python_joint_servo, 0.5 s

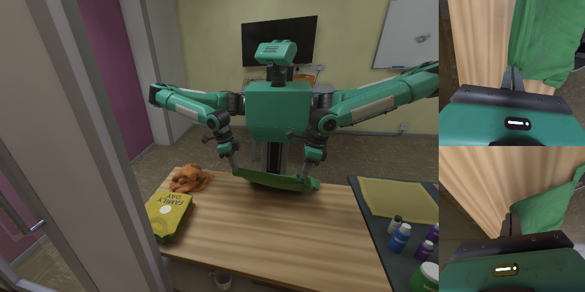R joints 117 47 -110 119 -74 62 -24, 517 -132 979, 12 31 -94, -99 -1 -13, 2. L joints 126 39 -120 117 -71 61 157, 519 124 982, 14 -18 -97, -99 4 -15, 4. Torso joints 542. Base. Camera 1183 34 1458, -83 -28 -48, -28 96 -7
right.servo_j([2.035, 0.816, -1.916, 2.071, -1.287, 1.086, -0.426])
right.gripper.move(0.002)
left.servo_j([2.201, 0.674, -2.087, 2.051, -1.244, 1.063, 2.740])
left.gripper.move(0.004)
torso.move(0.542)
base.move(0.000, 0.000, 0.000)

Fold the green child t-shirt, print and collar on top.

right.servo_j([1.931, 0.756, -1.953, 1.892, -1.315, 1.029, -0.554])
right.gripper.move(0.000)
left.servo_j([2.071, 0.598, -2.108, 1.869, -1.288, 1.013, 2.650])
left.gripper.move(0.000)
